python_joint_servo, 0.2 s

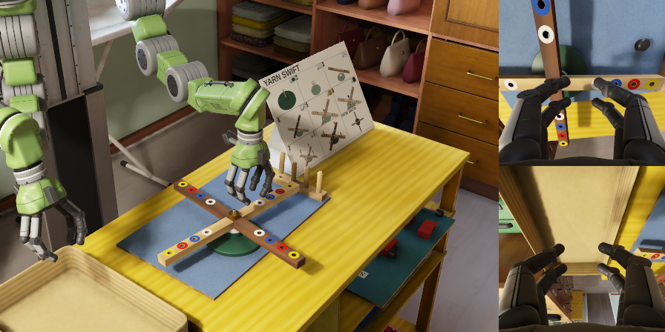R joints 32 -7 77 56 139 139 6, 526 -414 168, 34 3 -94, -7 100 0, 50, tips 18 -33 146, 18 33 147, -18 33 147, -18 -33 147. L joints -15 34 38 37 55 -141 -26, 631 46 114, 1 0 -100, 11 99 0, 34, tips 19 25 146, 18 -25 146, -18 -25 146, -18 25 147. Torso joints 707. Base. Camera 1480 -918 987, -56 64 -53, 75 67 1
right.servo_j([0.554, -0.117, 1.336, 0.970, 2.427, 2.426, 0.111])
right.gripper.move(0.050)
right.move_thumb(0.018, -0.033, 0.146)
right.move_index(0.018, 0.033, 0.147)
right.move_middle(-0.018, 0.033, 0.147)
right.move_ring(-0.018, -0.033, 0.147)
left.servo_j([-0.267, 0.602, 0.670, 0.652, 0.956, -2.463, -0.454])
left.gripper.move(0.034)
left.move_thumb(0.019, 0.025, 0.146)
left.move_index(0.018, -0.025, 0.146)
left.move_middle(-0.018, -0.025, 0.146)
left.move_ring(-0.018, 0.025, 0.147)
torso.move(0.707)
base.move(0.000, 0.000, 0.000)

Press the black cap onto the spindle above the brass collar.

right.servo_j([0.554, -0.115, 1.332, 0.970, 2.430, 2.422, 0.113])
left.servo_j([-0.184, 0.459, 0.771, 0.728, 1.024, -2.553, -0.469])
